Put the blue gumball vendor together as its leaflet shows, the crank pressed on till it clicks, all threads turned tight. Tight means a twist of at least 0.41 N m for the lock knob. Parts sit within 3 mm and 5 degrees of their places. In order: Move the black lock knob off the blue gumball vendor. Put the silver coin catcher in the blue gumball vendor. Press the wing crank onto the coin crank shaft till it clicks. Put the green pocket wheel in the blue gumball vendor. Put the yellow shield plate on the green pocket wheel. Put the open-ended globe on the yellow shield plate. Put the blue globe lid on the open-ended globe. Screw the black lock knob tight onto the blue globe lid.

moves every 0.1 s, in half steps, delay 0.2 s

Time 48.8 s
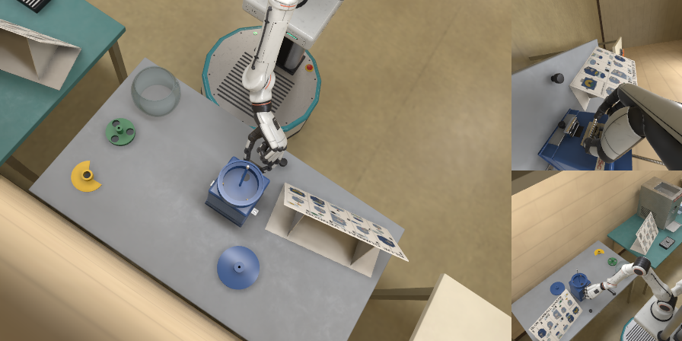C572 R547844361462572441584500446030t524531676i523601678m509564589r486561579l469560572e555704461

R485500483
hold
hold
hold
R491500492
R496500499
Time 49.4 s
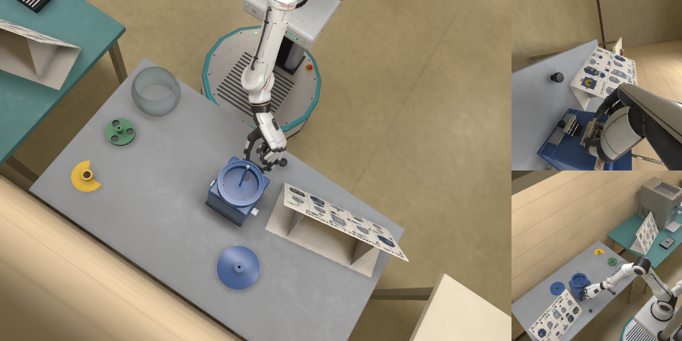C572 R547844361462572441584500446030t525531676i523601678m509564589r486561579l469560572e554704461

R499500501
R500500506
R502500507
R502498507
R502498507
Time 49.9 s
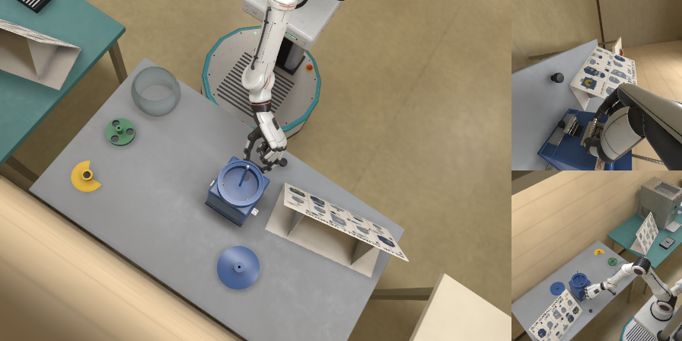C572 R547844361462571441584500446030t523531676i522601678m509564589r486561579l469560572e555704461

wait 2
Rt501520496i502480496
R502496504t501500500i500499500
Rt500499500i500501500
Rt500499500i500501500
Rt500499500i500502500
Rt500498500i500502500
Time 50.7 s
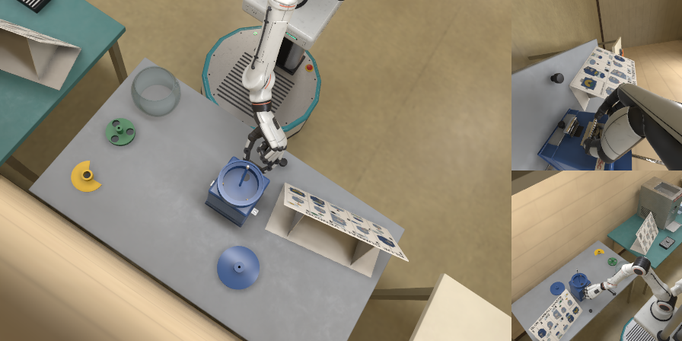C572 R547844361462571441584500446034t522528677i522603678m509564589r486561579l469560572e555704461

Rt500492500i500509500m500499506r500498505l501498504
Rt499491500i500509500m500499508l500498504
Rt499494500i500506500m500499508r500497509l501497508
Rm500500509r500499506l500499505
R506496514t500508500i500495500m499499509r500499509l501498508
